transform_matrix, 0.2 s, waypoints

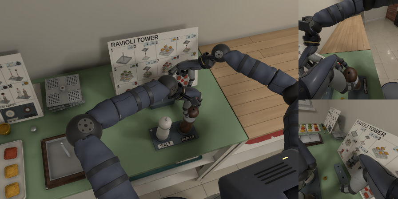R 601 -131 152, -30 35 -89, 76 64 -1, 64, tips 15 7 124, 24 86 125, 7 86 125, -10 40 66, -21 40 60. L 449 -118 179, -32 -11 -94, -37 93 2, 30, tips 14 -15 124, 15 -76 125, 6 -45 63, -10 -43 56, -22 -42 51. Base. Camera 98 266 1015, 46 -24 -85, -35 -93 7
right matrix: -0.572 0.765 -0.298 0.601 0.682 0.645 0.346 -0.131 0.457 -0.005 -0.890 0.152; gripper: 0.064; thumb: 0.015 0.007 0.124; index: 0.024 0.086 0.125; middle: 0.007 0.086 0.125; ring: -0.010 0.040 0.066; little: -0.021 0.040 0.060
left matrix: -0.870 -0.372 -0.325 0.449 -0.357 0.928 -0.109 -0.118 0.342 0.021 -0.940 0.179; gripper: 0.030; thumb: 0.014 -0.015 0.124; index: 0.015 -0.076 0.125; middle: 0.006 -0.045 0.063; ring: -0.010 -0.043 0.056; little: -0.022 -0.042 0.051
base: 0.000 0.000 0.000

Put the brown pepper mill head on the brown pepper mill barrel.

right matrix: -0.573 0.764 -0.296 0.601 0.682 0.645 0.346 -0.131 0.456 -0.004 -0.890 0.152; index: 0.023 0.086 0.125; little: -0.022 0.040 0.059
left matrix: -0.870 -0.372 -0.324 0.449 -0.357 0.928 -0.108 -0.118 0.341 0.022 -0.940 0.171; gripper: 0.015; thumb: 0.015 -0.031 0.122; index: 0.016 -0.061 0.122; ring: -0.010 -0.043 0.055; little: -0.021 -0.041 0.052
